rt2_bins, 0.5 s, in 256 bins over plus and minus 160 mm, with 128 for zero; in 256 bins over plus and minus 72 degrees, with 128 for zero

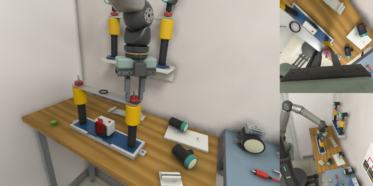R -21 -452 212, 0 0 -100, -69 -73 1, 31. Base. Camera -216 -95 394, 41 -83 -38, -88 -46 7

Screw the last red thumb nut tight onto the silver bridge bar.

0 128 128 129 128 127 45 254 128 128 128
